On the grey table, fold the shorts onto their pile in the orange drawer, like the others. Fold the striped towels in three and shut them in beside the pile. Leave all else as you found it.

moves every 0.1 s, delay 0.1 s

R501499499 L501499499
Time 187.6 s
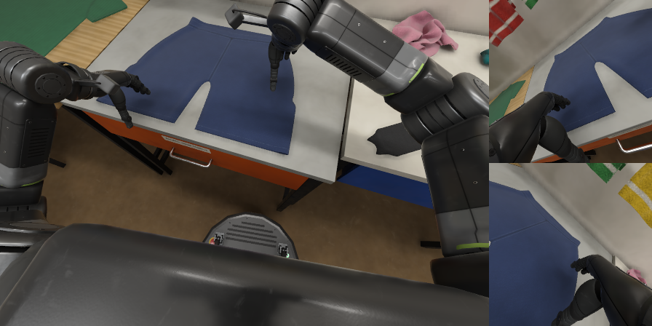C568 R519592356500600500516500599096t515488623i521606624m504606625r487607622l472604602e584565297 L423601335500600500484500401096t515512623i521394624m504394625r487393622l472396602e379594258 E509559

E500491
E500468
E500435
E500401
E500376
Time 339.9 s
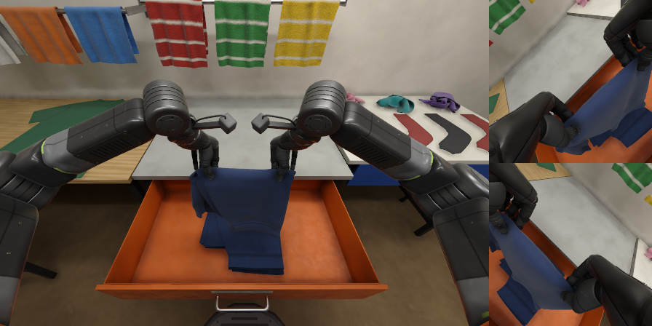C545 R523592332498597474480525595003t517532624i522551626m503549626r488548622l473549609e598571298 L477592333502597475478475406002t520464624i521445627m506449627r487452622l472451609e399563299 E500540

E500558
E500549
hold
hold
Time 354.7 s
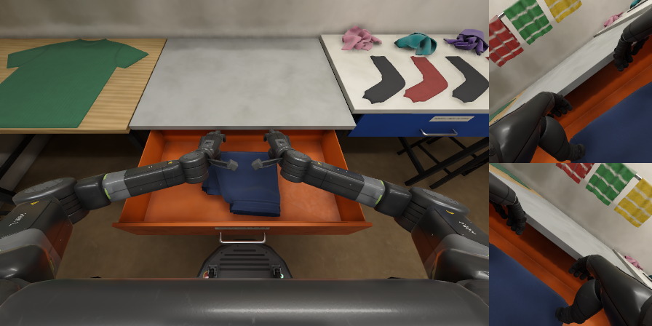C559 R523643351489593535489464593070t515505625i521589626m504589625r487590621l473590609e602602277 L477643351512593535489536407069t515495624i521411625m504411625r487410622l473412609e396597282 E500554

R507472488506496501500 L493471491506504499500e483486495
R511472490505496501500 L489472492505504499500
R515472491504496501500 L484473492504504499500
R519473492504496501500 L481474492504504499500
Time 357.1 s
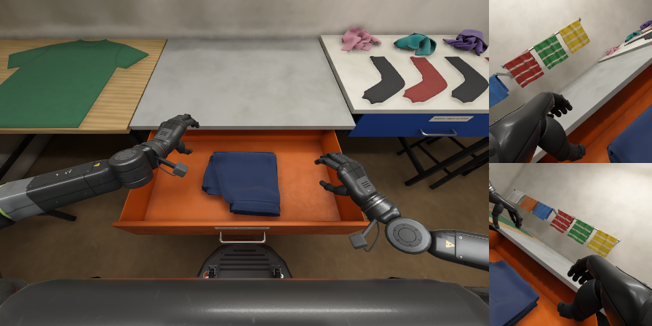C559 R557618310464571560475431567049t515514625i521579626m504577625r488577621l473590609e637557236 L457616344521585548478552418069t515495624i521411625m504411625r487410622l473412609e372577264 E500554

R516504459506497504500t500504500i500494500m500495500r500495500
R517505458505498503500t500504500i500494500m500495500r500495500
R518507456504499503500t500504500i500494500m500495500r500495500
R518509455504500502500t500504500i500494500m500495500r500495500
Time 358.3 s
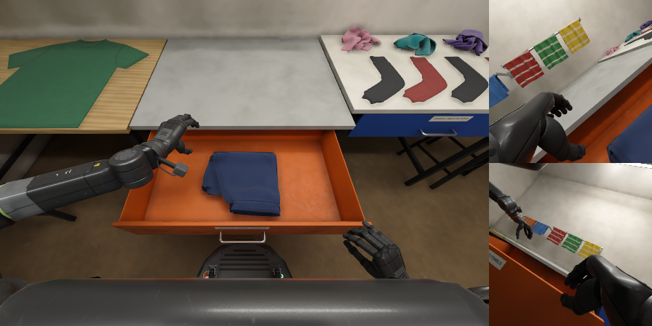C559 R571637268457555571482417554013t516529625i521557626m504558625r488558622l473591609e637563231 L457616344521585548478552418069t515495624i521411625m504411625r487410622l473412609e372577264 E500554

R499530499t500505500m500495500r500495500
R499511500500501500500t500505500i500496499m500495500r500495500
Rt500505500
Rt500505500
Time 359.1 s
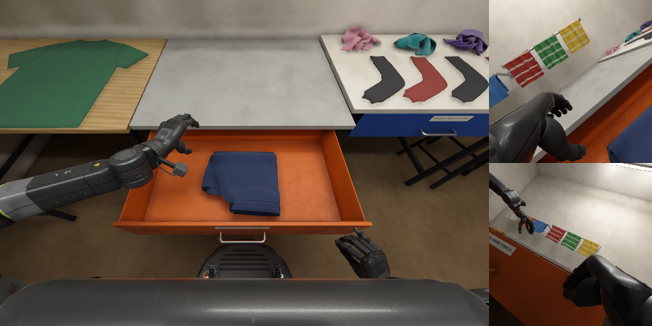C559 R571647267458554574484416552000t515540625i521551626m504551626r488551622l472591609e633576229 L457616344521585548478552418069t515495624i521411625m504411625r487410622l473412609e372577264 E500554

Rt503521491i499488495m500494497
Rt502511496i500493497m500498499
Rt501501499i500498499m500500501l500499500
Ri500498499
R499500501l500499500
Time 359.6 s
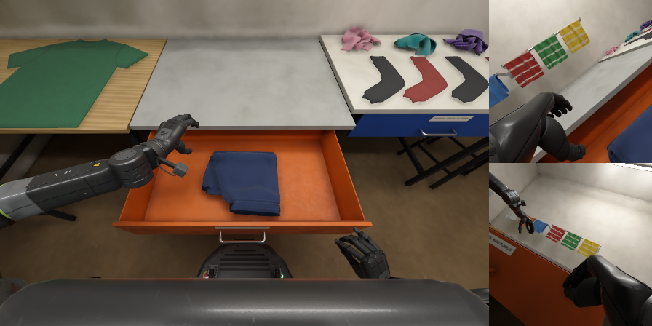C559 R571647268458554573484416552000t515542624i521551625m504549625r488551622l472589609e633577229 L457616344521585548478552418069t515495624i521411625m504411625r487410622l473412609e372577264 E500554

Rl498493501
Rl498484503
R500499501t501503500i499497500l498484502
Rl500484500
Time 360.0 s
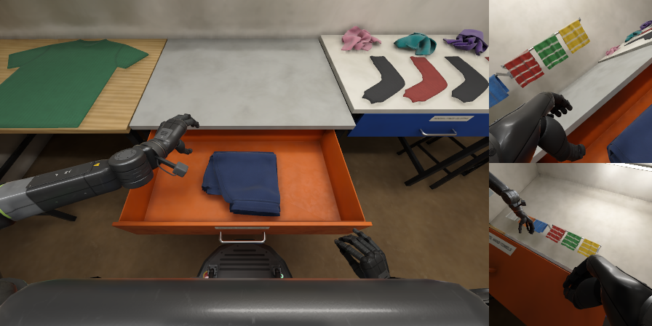C559 R571648268458554573484416552000t515541623i521551625m504549625r488551622l471581610e633577229 L457616344521585548478552418069t515495624i521411625m504411625r487410622l473412609e372577264 E500554

Rl501485499
Rl503486498
Ri500497499l503489497
Rl503494498
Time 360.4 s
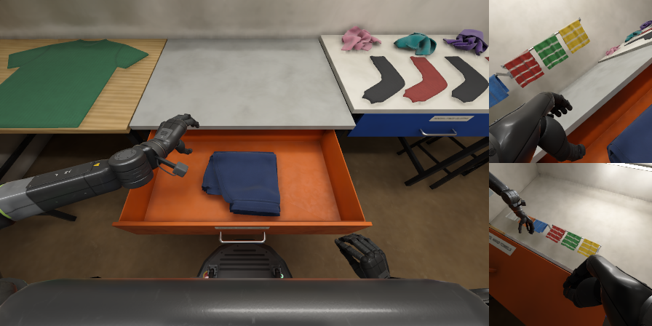C559 R571647268458554573484416552000t515541624i521551626m504549625r488551622l471560610e633577229 L457616344521585548478552418069t515495624i521411625m504411625r487410622l473412609e372577264 E500554

Rl502496498
hold
hold
R499503515500503500500
R499507529500506500500
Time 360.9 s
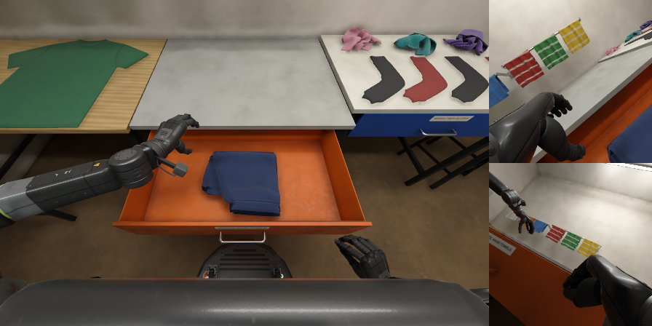C559 R571647268458554573484416552000t515541624i521551626m504549625r488551622l474552607e633577229 L457616344521585548478552418069t515495624i521411625m504411625r487410622l473412609e372577264 E500554

R499507536500507500500
R499505536500507499500
R499503539500506499500
R499502539499504500500m500501500
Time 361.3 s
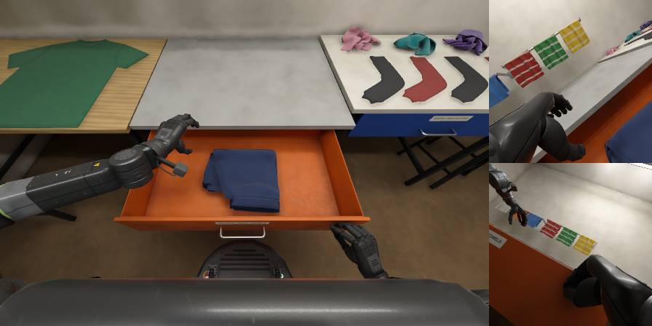C559 R571650281466553577489416553000t515541624i521551626m504549625r488548620l474552607e632581230 L457616344521585548478552418069t515495624i521411625m504411625r487410622l473412609e372577265 E500554

R499501539500504500500
R500501538500504500500
R500500537500503500500
R500500538500503500500
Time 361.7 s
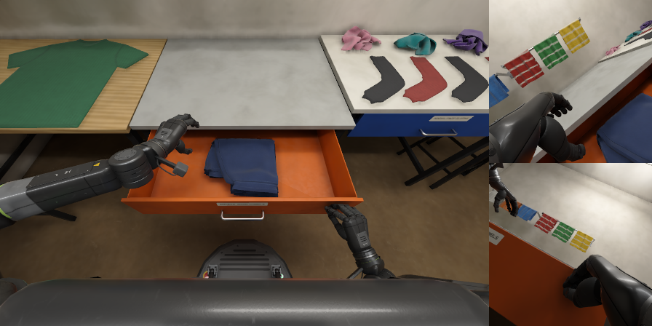C559 R571651296470554579492416554000t515541624i521551626m504549625r488549621l474552607e631584233 L457616344521585548478552418069t515495624i521411625m504411625r487410622l473412609e372577265 E500554

R499500538500503500500
R500500538500503500500r499502501
R500499538500502500500
R500499538500502500500r500501500
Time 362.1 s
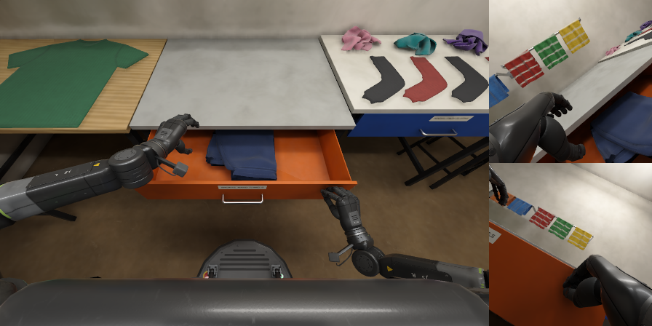C559 R571651311474553580495416554000t515541624i521551626m504549625r488549621l474552607e629588236 L457616344521585548478552418069t515495624i521411625m504411625r487410622l473412609e372577265 E500554

R500500538
R500500537501501500500
R500500537501501500500r500502501e493510517
R500499537501501500500
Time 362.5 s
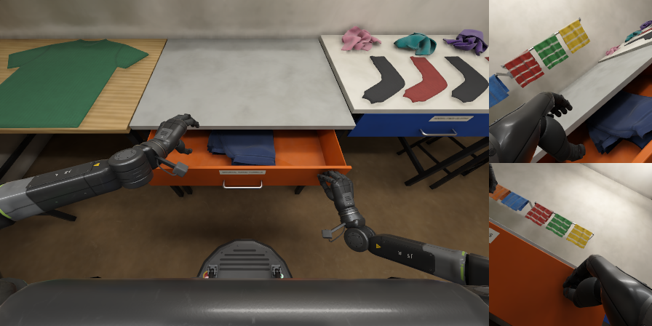C559 R571651326475553581496415553000t515541624i521551626m504548624r488549620l474552607e626592241 L457616344521585548478552418069t515495624i521411625m504411625r487410622l473412609e372577264 E500554

R500499538
R500499538501501500500
R500499538
R499500537501501500500
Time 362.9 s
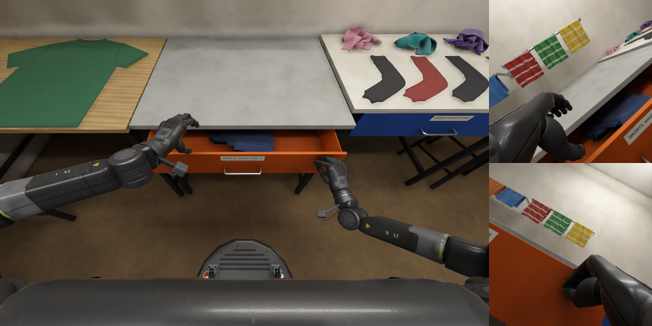C559 R571651342476551583497415552000t515541624i521551626m504548624r488549621l474552607e623596248 L457616344521585548478552418069t515495624i521411625m504411625r487410622l473412609e372577264 E500554

R499500536
R499500536500501500500
R500499537500501500500
R500499535501501500500r499501501
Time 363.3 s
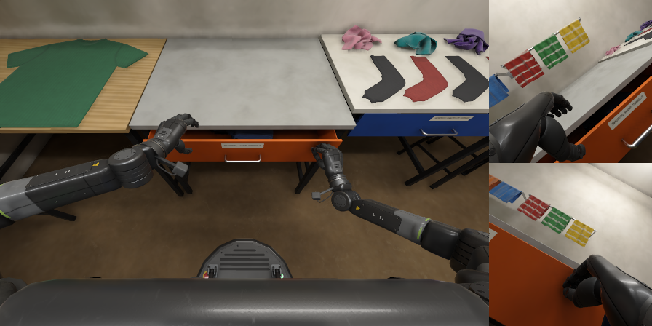C559 R571651357477550583498414551000t515541624i521551626m504548624r488549621l474552607e618600255 L457616344521585548478552418069t515495624i521411625m504411625r487410622l473412609e372577264 E500554

R500499522
L500499500
Rr500501500
hold
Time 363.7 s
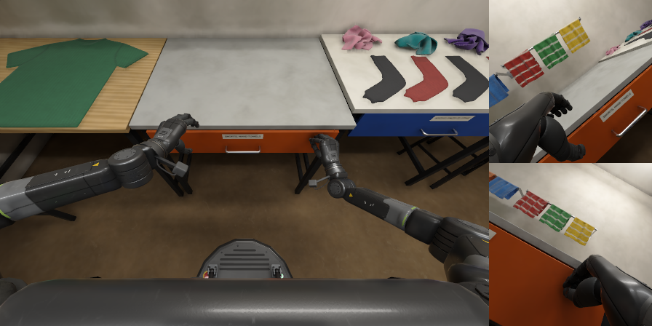C559 R571651366478549584498414550000t515541624i521551626m504549625r487550621l474552607e614602260 L457616343521585548478552417069t515495624i521411625m504411625r487410622l473412609e372577264 E500554

R500500499
R499495489t500496500i500508501m500507500r500507500l498507502 L502495500502500499500t500503500i500497500m500497500r500498500l499494498
R499487470t500490500i500507499m500513500r500508499l498512502 L505488500507498497500
R498478461t500485500i500516499m500515500r500511500l499516501 L508481500511497496500i500498500m500498500r500498500e504507502
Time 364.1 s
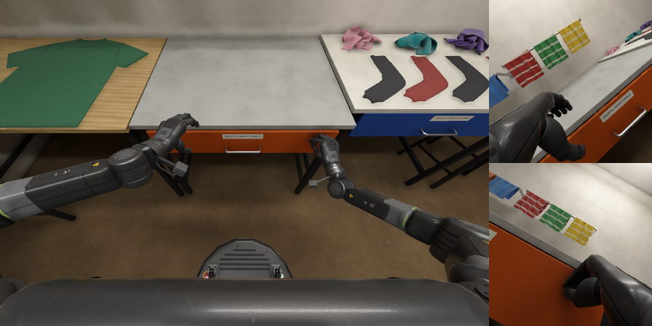C559 R571650365478550584498414551000t515540624i521552626m504551625r487552621l474554608e615602259 L458615344522585549479553418071t515496624i521410625m504410625r487410622l473411609e372577264 E500554

R495473469501500500500t500482500i500518499m500517500r500513500l500516500 L509479500512497496500
R491469483503500500500t500482500i500520500m500518500r500516501l501514500 L510478502512497497500
R489466492505500499500t500482500i500519500m500517500r500518501l500518500e508488497 L511479505513497498500
R487461497507500499500t500482500i500518500m500518500r500521500l500519499 L513477507514497498500
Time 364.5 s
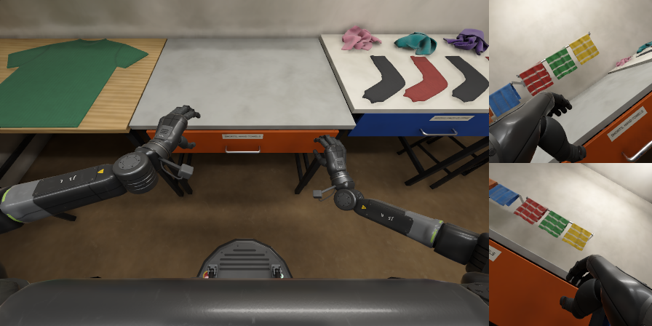C559 R569640353479548585498413549037t515521624i521573625m504572625r487569621l473574609e622596251 L461607345523574563485567427075t515498624i521408625m504408625r487408622l472406608e374580265 E500554

R487456498507500499500t500486500i500513500m500514500r500518500l499514498 L514476508515497498500
R486455498507500499500 L514476508515497498500
R486452498507500499500 L514476509515497498500
R486453498507500499500 L515476510515497498500e518514516
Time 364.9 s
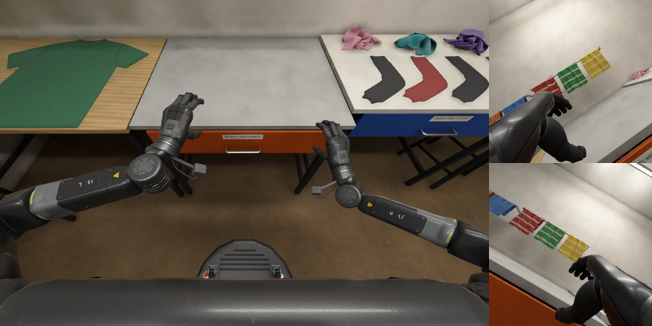C559 R564622351480540589497409541074t515502624i521591625m504591625r487591622l473591608e625591250 L467597348522559578490581442075t515498624i521408625m504408625r487408622l472406607e379588269 E500554

R487454499507500499500 L516475511515497498500
R488456500508500499500 L516475512514497498500
R488458502510500499500e500496508 L517475513514499499500
R489459505512500500500 L517476513514500500500
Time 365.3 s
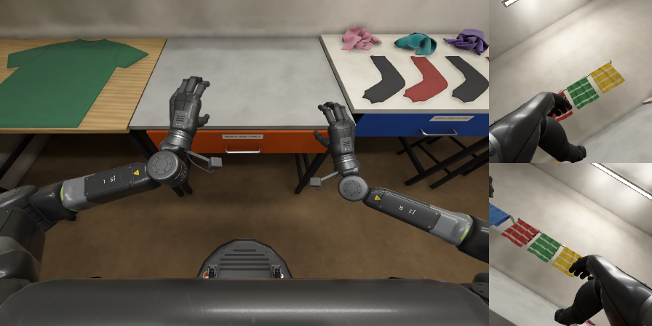C559 R558603351480532593495405531075t515501624i521591625m504592625r487592622l473590609e626588251 L474586353520541589495591460075t515498624i521408625m504408625r487408622l472406607e387593276 E500554

R488461508512500500500 L517477513514500500500
R487460512512500500500 L518476515514500500500
R487461515511499500500 L519476516513500500500e521502519
R488461519512499500500 L520475517514500500500e523500521
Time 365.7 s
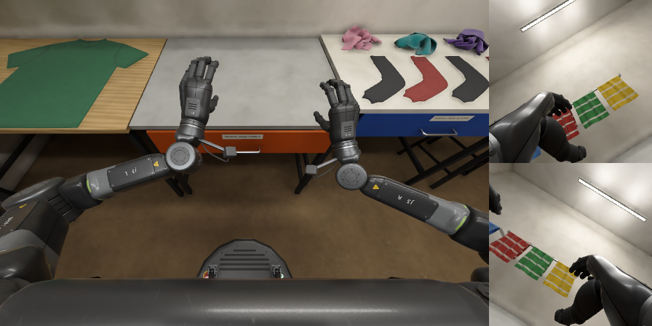C559 R553586355481516597495401515075t515501624i521591625m504592625r487592622l473590609e624589256 L481575359520522596495598479075t515498624i521408625m504408625r487408622l472406607e395597282 E500554

R488461522512500500500 L521476517514500500500e524499520
R487462524511500500500 L521477518513500500500e525498520
R487462525511500500500 L521475518513501499500e526496520
R487463527512500500500 L522475519514501500500e527494521
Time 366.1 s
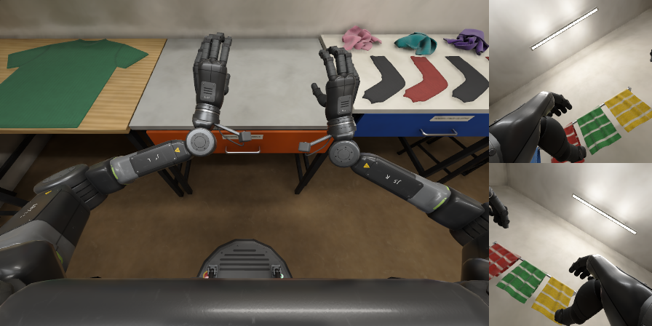C559 R548570364480500598495400499075t515501624i521591625m504592625r487592622l473590609e619592266 L490565367520503598495600498075t515498624i521408625m504408625r487408622l472406607e405596291 E500554

R487463529512500500500 L522475520514500500500e529491521
R490472522509500500500 L517481515511500500500
R495485510 L508489506
hold
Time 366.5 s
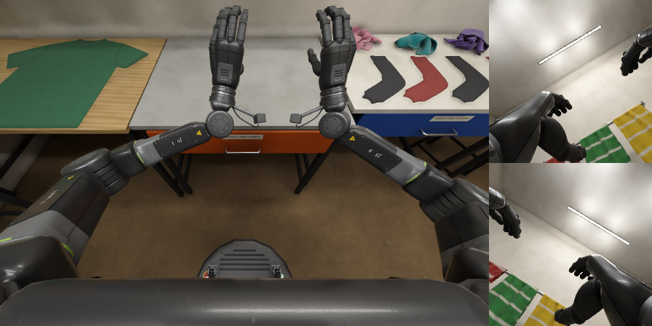C559 R544555375481484597495402483075t515501624i521591625m504592625r487592622l473590609e610592278 L499555375520485597495598517075t515498624i521408625m504408625r487408622l472406607e417593298 E500554

hold
hold
L499500500
hold
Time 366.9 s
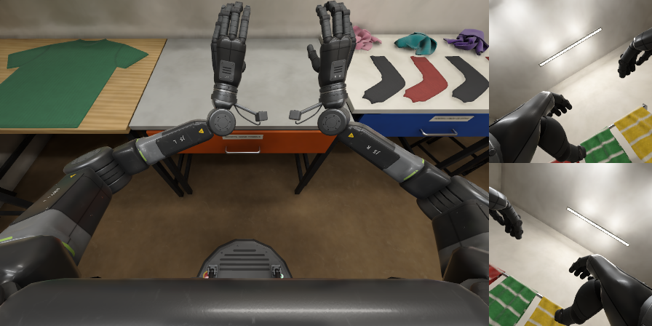C559 R544554376480484597495402482075t515501624i521591625m504592625r487592622l473590609e610592279 L500554375520484597495598518075t515498624i521408625m504408625r487408622l472406607e417593299 E500554

hold
R498498498
hold
R499499498
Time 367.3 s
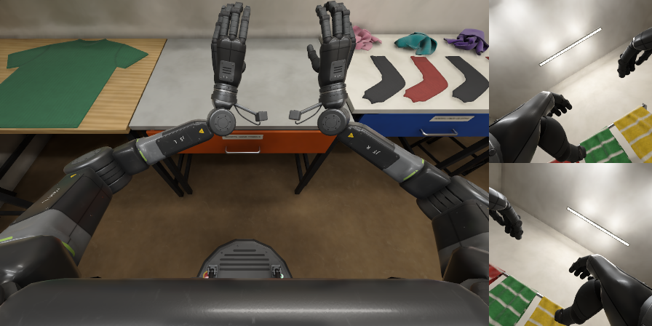C559 R543554376480484597495402482075t515501624i521591625m504592625r487592622l473590609e610592279 L500554375520484597495598518075t515498624i521408625m504408625r487408622l472406607e417593299 E500554

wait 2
R499499499 L499499499
R499505500e495516498 L499505500e508524492
R499515500e491535496 L499515500e515549485
R499523500499500500500e490545496 L499525500499500500500e517559484
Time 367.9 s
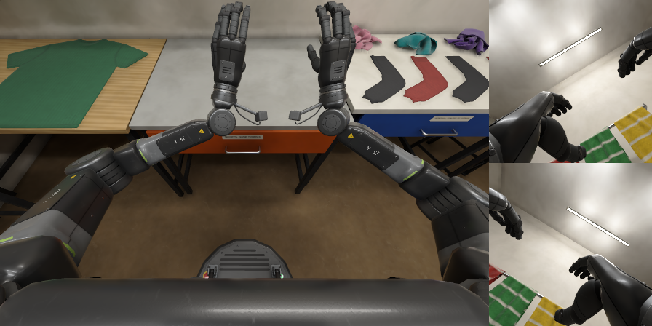C559 R543555375480483597495402482075t515501624i521591625m504592625r487592622l473590609e609594278 L500554375520483597495598518075t515498624i521408625m504408625r487408622l472406607e418596298 E500554

R499521500e491543497 L499522500e516554488
R499514498e493536499 L499514498e514543491
R499506497501500500500e494524498 Le512528493
R499498496e496510499 L499498497
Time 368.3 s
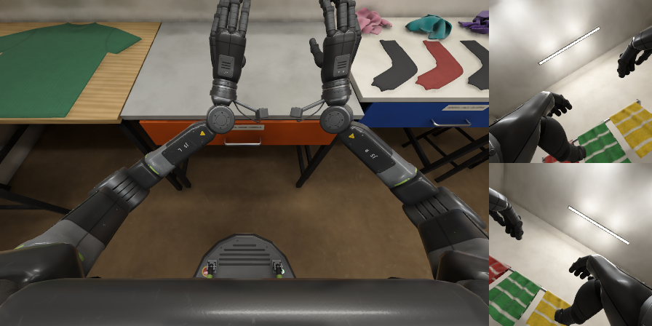C561 R543554371480485597495402484075t515501624i521591625m504592625r487592622l473590609e605601271 L500554371520485597495598516075t515498624i521408625m504408625r487408622l472406607e425608287 E500554

hold
L499500498501500500500
R499500500
hold
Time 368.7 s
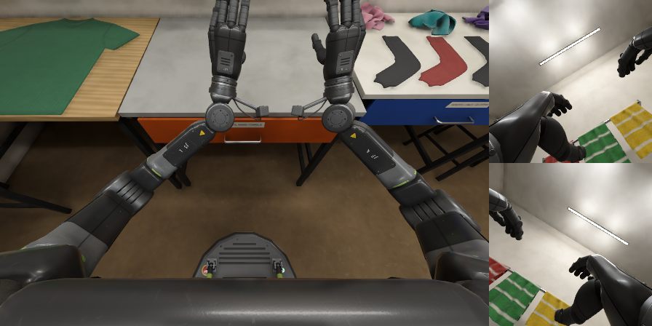C562 R543552370480484597495402482075t515501624i521591625m504592625r487592622l473590609e605603271 L499552370520484597495598518075t515498624i521408625m504408625r487408622l472406607e426609286 E500554

E500496
E500477
E500448
E500422
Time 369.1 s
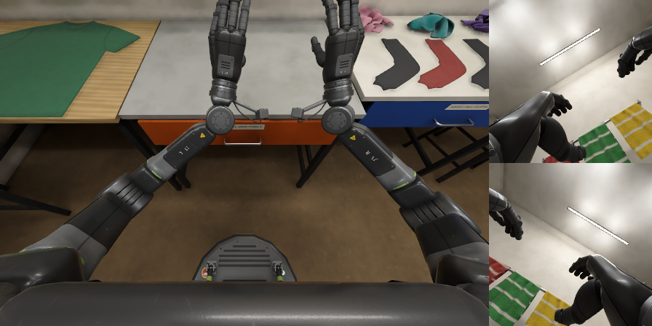C560 R543553369480484597495402483075t515501624i521591625m504592625r487592622l473590609e604603270 L500553369520484597495598518075t515498624i521408625m504408625r487408622l472406607e426610285 E500553

E500412
E500426
hold
hold
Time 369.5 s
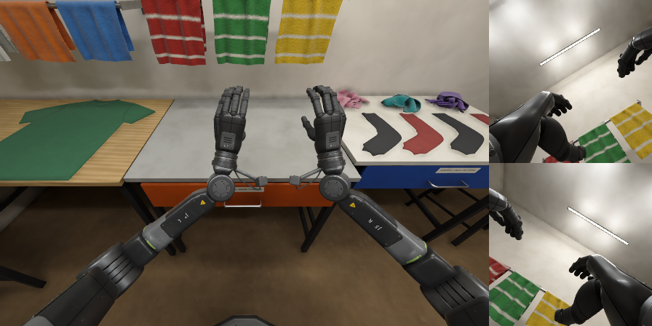C541 R544559366481484597495402483075t515501624i521591625m504592625r487592622l473590609e605609266 L500559366521484596495598518075t515498624i521408625m504408625r487408622l472406607e426616282 E500534

hold
hold
hold
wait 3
Le491488508
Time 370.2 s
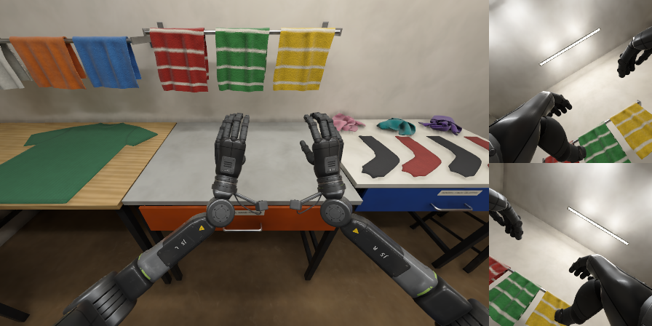C537 R544560365481484597495402483075t515501624i521591625m504592625r487592622l473590609e605610266 L500560365521484596495598518075t515498624i521408625m504408625r487408622l472406607e426617281 E500530

Le483477516
Le480471519
Le483471518
Le486469518
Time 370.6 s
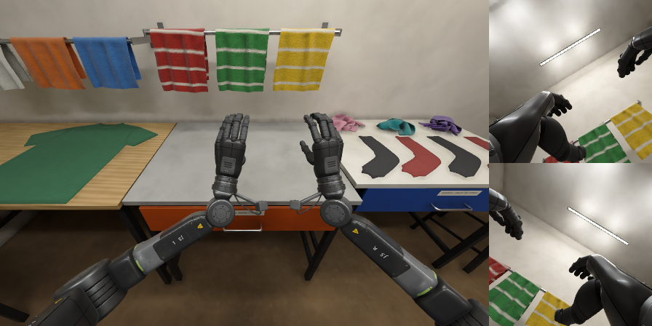C537 R544561365481484597495402483075t515501624i521591625m504592625r487592622l473590609e605610266 L500561365521483596495598518075t515498624i521408625m504408625r487408622l472406607e420610286 E500530

Le488468517
Le491467516
Le493467516
Le496472513
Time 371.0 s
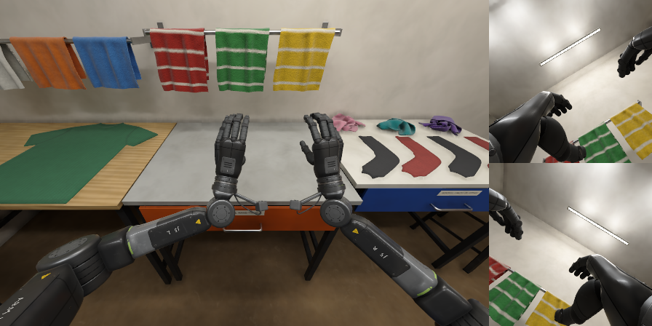C537 R544561365481484597495402483075t515501624i521591625m504592625r487592622l473590609e605610266 L500561365521483596495598518075t515498624i521408625m504408625r487408622l472406607e415597293 E500530

hold
hold
hold
hold
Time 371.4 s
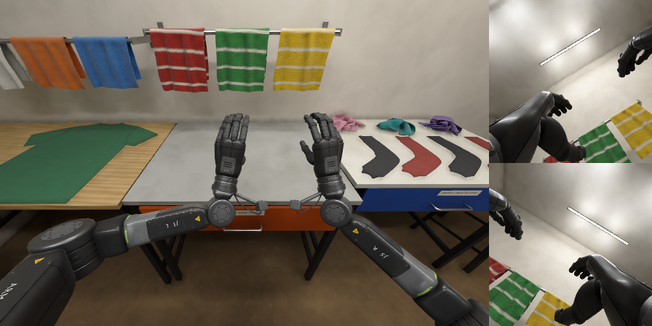C537 R544560365481484597495402483075t515501624i521591625m504592625r487592622l473590609e605610266 L500560365521484596495598518075t515498624i521408625m504408625r487408622l472406607e414589296 E500530

hold
Re506490504
Re513480508
Re516474510
Re514475509
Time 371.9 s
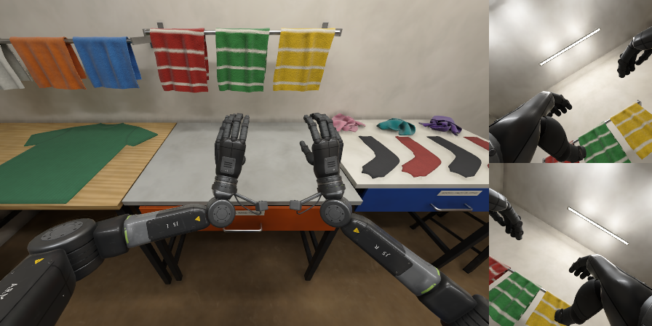C537 R544561365481484597495402482075t515501624i521591625m504592625r487592622l473590609e607606267 L500560365521484596495598518075t515498624i521408625m504408625r487408622l472406607e414590296 E500530

Re512474509
Re510474509
Re509474510
Re507476510
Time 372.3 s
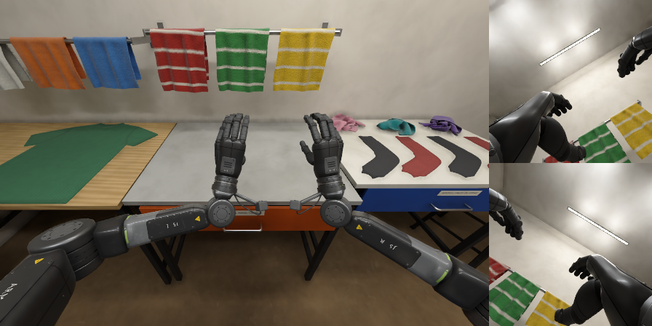C537 R544561365481484597495402482075t515501624i521591625m504592625r487592622l473590609e613596270 L500561365521484596495598518075t515498624i521408625m504408625r487408622l472406607e414590296 E500530

R499499499500500500500
R499498499e501493503
hold
hold
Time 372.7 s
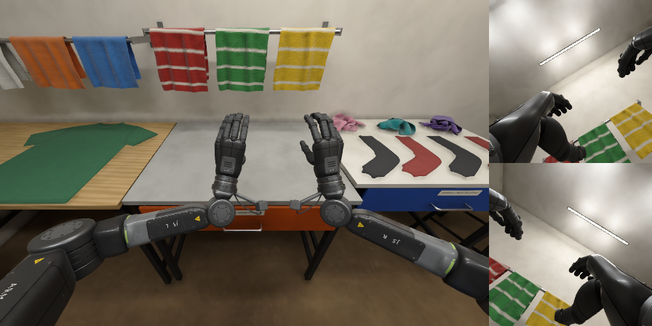C537 R544561365481484597495402482075t515501624i521591625m504592625r487592622l473590609e615589273 L500560365521484596495598518075t515498624i521408625m504408625r487408622l472406607e414589296 E500530

hold
hold
B502499500
B507497500
B516493500
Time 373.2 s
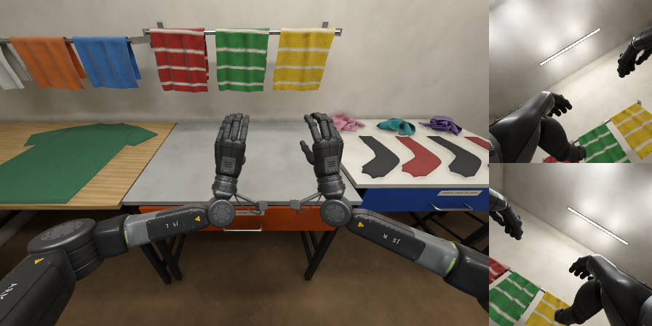C537 R544560365481484597495402482075t515501624i521591625m504592625r487592622l473590609e615589273 L500560365521484596495598518075t515498624i521408625m504408625r487408622l472406607e414590297 E500530

B525488500
B533484500
B540481500
B547479499
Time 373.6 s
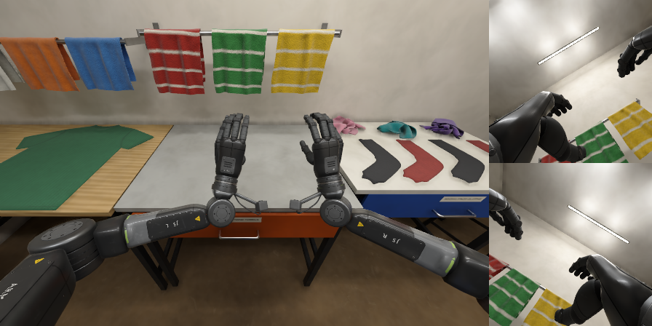C537 R544560365481484597495402482075t515501624i521591625m504592625r487592622l473590609e615589274 L500560365521484596495598518075t515498624i521408625m504408625r487408622l472406607e414590297 E500530

B553476499
B556474500
B560472500
B561471500
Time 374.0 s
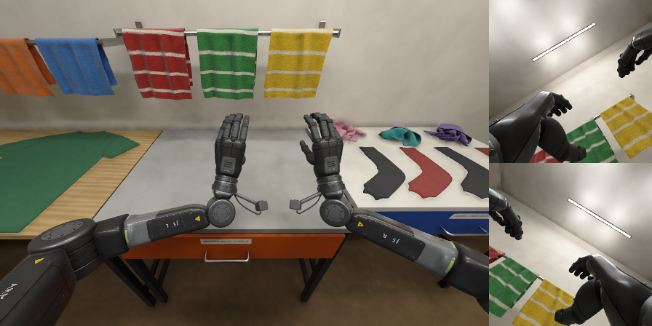C537 R544560365481484597495402482075t515501624i521591625m504592625r487592622l473590609e615589273 L500560365521484596495598518075t515498624i521408625m504408625r487408622l472406607e414590297 E500530

B562471500
B561472500
B560473499
B556474500
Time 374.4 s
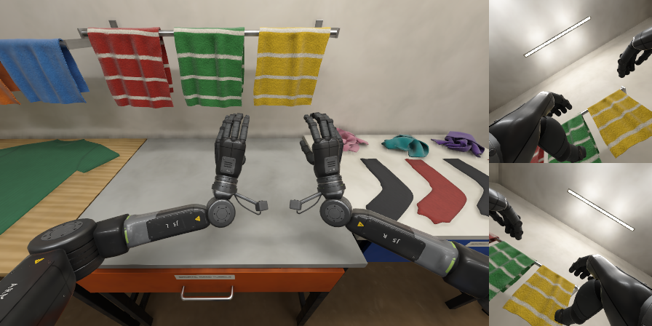C537 R544561365481484597495402482075t515501624i521591625m504592625r487592622l473590609e615589273 L500560365521484596495598518075t515498624i521408625m504408625r487408622l472406607e414589296 E500530

B551476500
B545479500
B538482500
B531486500
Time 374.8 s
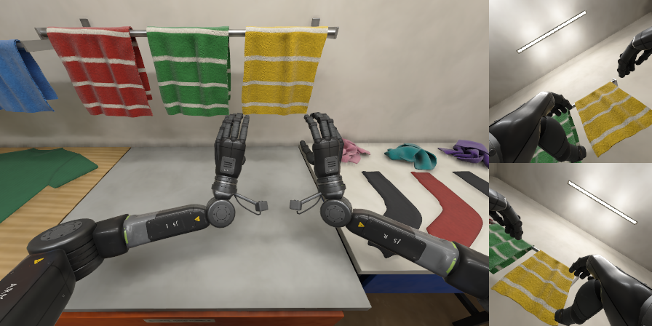C537 R544561364481484597495402483075t515501624i521591625m504592625r487592622l473590609e614589272 L500560364521484596495598518075t515498624i521408625m504408625r487408622l472406607e413589295 E500530

B522490500
B514494500
hold
hold
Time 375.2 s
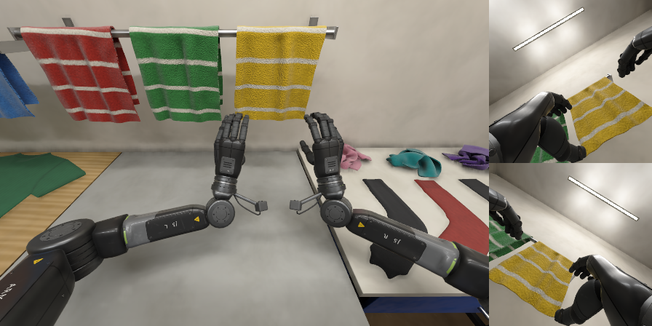C537 R543561364481484597495402483075t515501624i521591625m504592625r487592622l473590609e615589272 L500560364521484596495598518075t515498624i521408625m504408625r487408622l472406607e413589295 E500530

R499498499501500500500 L499498499501500500500 B500500500
R500500508504500500500 L501500507504500500500
R500502518508500500500 L503503516508500500500
R499502522510500500500 L502503520510500500500
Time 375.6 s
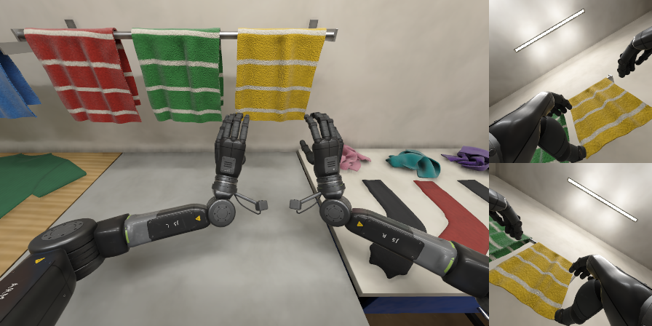C537 R544560366481481596495402480075t515501624i521591625m504592625r487592622l473590609e614589274 L500560366521481596495598520075t515498624i521408625m504408625r487408622l472406607e415590297 E500530

R498500520511500500500 L501501519511500499500
R499499520511500500500 L501500519511500499500
R499499521510500500500 L501500519510500500500
R499500523508500500500 L501499521508499500500
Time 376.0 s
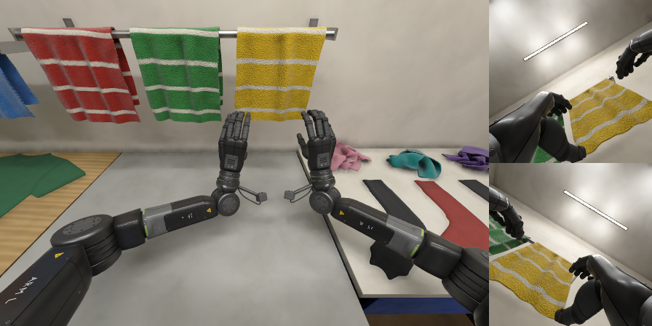C537 R544560375481467592495406465075t515501624i521591625m504592625r487592622l473590609e606591281 L501561374520467592496594535075t515498624i521408625m504408625r487408622l472406607e422589299 E500530

R498499524506500500500 L500499523506499500500
R499497525504500500500 L500498525504500500500
R499495526504500500500 L499496526503500500500
R499494527503500500500 L499494527503500500500
